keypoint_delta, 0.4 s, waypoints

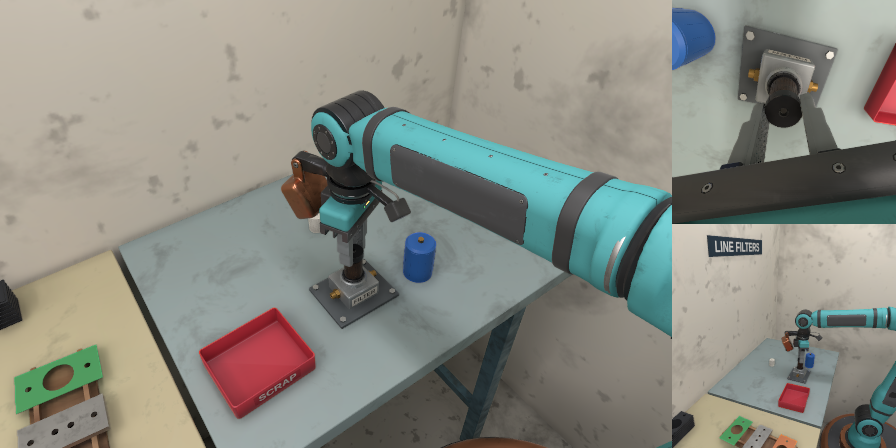R 7 567 559, 0 100 0, -50 0 -87, 31. Camera 674, -2 67 74, 100 3 0

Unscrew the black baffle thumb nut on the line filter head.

R500500500464500473537500527
